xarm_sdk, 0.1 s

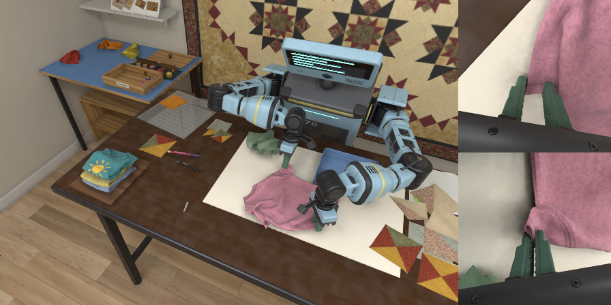R 406 -51 46, 16 0 -99, 99 4 16, 5. L 605 138 17, -2 -1 -100, -80 -60 2, 23. Base. Camera 1265 152 900, -65 -35 -68, -46 89 -1
right.set_servo_cartesian([406.0, -51.4, 45.8, 170.8, 0.5, 92.1])
right.set_gripper_position(35)
left.set_servo_cartesian([604.7, 138.0, 17.0, 179.0, 0.2, -53.2])
left.set_gripper_position(179)
base.move(0.0, 0.0, 0.0)

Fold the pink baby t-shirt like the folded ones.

right.set_servo_cartesian([406.4, -51.3, 45.8, 170.8, 0.5, 92.0])
right.set_gripper_position(51)
left.set_servo_cartesian([603.8, 137.6, 14.0, 179.1, 0.2, -53.3])
left.set_gripper_position(114)
